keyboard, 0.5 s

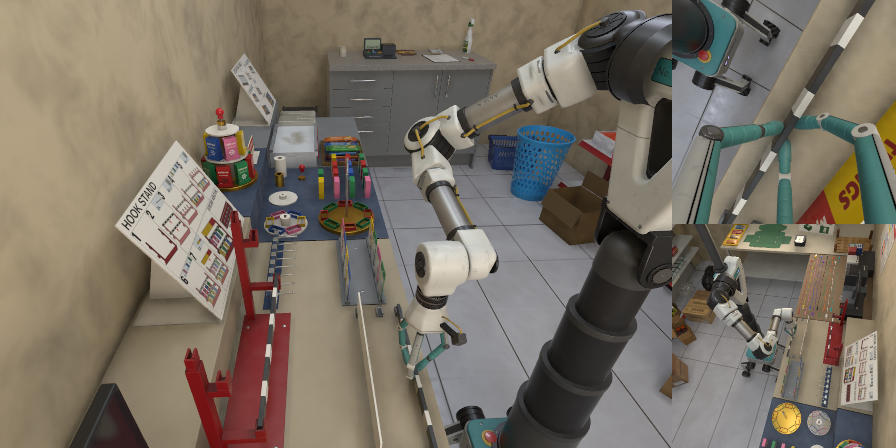R 174 735 545, -4 100 -1, -100 -4 -5, 16, tips 0 -7 199, 16 10 199, -15 10 200. Base. Camera 760, 0 55 83, 100 0 0

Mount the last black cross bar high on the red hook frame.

> r22 x15 index 0 -2 0 middle 0 -2 0
